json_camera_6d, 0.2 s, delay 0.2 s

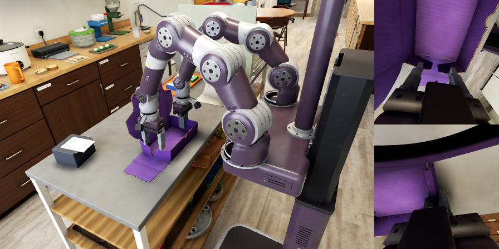R -17 0 1201, 3 85 52, 50 -46 73, 14. L -133 77 1009, 4 84 53, 87 23 -44, 66. Base. Camera 673, -5 -84 -53
{"right": {"position": [-0.017, 0.000, 1.201], "rotation": [-0.864, -0.241, 0.442, 0.503, -0.464, 0.730], "gripper": 0.014}, "left": {"position": [-0.133, 0.077, 1.009], "rotation": [0.496, -0.483, 0.722, 0.867, 0.232, -0.440], "gripper": 0.066}, "base": [0.000, 0.000, 0.000]}

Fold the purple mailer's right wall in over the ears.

{"right": {"position": [-0.011, 0.010, 1.208], "rotation": [-0.853, -0.240, 0.463, 0.518, -0.492, 0.700], "gripper": 0.008}, "left": {"position": [-0.130, 0.087, 1.013], "rotation": [0.495, -0.483, 0.722, 0.867, 0.228, -0.443], "gripper": 0.067}, "base": [0.000, 0.000, 0.001]}
